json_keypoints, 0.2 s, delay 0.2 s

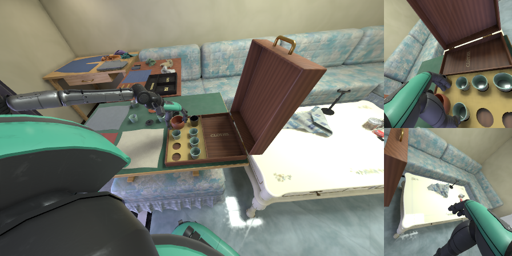R 438 -235 1173, 0 0 -100, 100 0 0, 96, tips 15 -12 123, 21 106 124, 4 106 125, -13 107 122, -28 104 102. L 428 382 882, 0 -1 -100, -95 32 0, 65, tips 15 -7 124, 24 -86 125, 6 -87 125, -10 -40 66, -21 -39 60. Base. Head 35 40. Camera 123 49 1298, 54 44 -72, 57 -82 -7
{"right": {"points": [437.4, -234.8, 1293.3, 379.9, -235.1, 1173.1, 495.9, -235.2, 1173.5], "thumb": [14.9, -12.0, 123.1], "index": [21.1, 105.6, 124.2], "middle": [3.9, 106.3, 125.3], "ring": [-12.6, 106.7, 121.6], "little": [-28.1, 104.4, 102.2]}, "left": {"points": [428.1, 383.1, 1002.0, 387.5, 395.8, 882.1, 467.6, 368.8, 881.9], "thumb": [15.0, -7.0, 124.3], "index": [23.7, -86.3, 125.3], "middle": [6.1, -86.9, 124.9], "ring": [-10.0, -39.9, 65.8], "little": [-21.2, -38.8, 59.7]}, "base": [0.0, 0.0, 0.000], "head": [0.611, 0.697]}

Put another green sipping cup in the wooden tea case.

{"right": {"points": [437.3, -234.7, 1293.3, 379.9, -235.0, 1173.0, 495.9, -235.1, 1173.7]}, "left": {"points": [457.3, 466.2, 1002.4, 413.4, 472.5, 882.7, 499.0, 459.1, 882.0], "thumb": [15.0, -6.3, 124.3], "index": [23.7, -87.9, 125.3], "middle": [6.0, -87.4, 124.9], "ring": [-10.1, -40.0, 65.7], "little": [-20.9, -38.7, 59.8]}, "base": [-0.1, 0.1, 0.000], "head": [0.612, 0.695]}
